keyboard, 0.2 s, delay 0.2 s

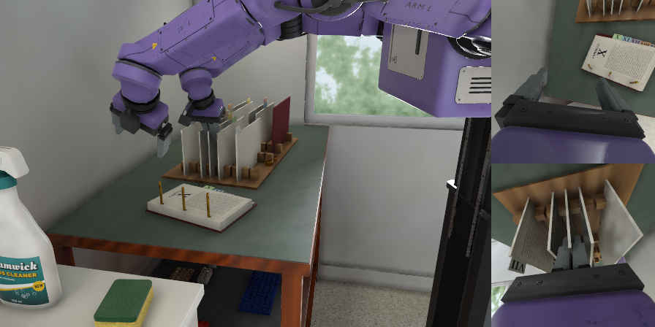R -97 308 1108, 16 88 44, -94 0 34, 8. L -223 228 810, -21 76 62, 87 44 -24, 94. Base. Camera 436, 0 34 94, 100 1 0

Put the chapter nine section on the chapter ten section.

R> a1 r52 s3 x8
